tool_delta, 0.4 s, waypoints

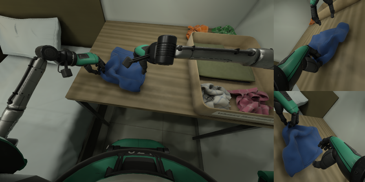R 13 374 346, -5 99 12, -37 -13 92, 57, tips 15 11 125, 21 83 126, 4 83 126, -13 84 122, -28 86 109. L -195 432 354, 11 99 7, -81 13 -58, 2, tips 16 -44 121, 22 -61 126, 5 -61 126, -12 -53 122, -27 -54 109. Base. Head 2 52. Camera 1254, -1 87 49, 100 1 0

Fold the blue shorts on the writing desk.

R496516502500500500499t500501500i500500500m500500500r500500500l500499500 L484493501500500500498t504473485i498521491m500514494r500500500l500500500 B483497500
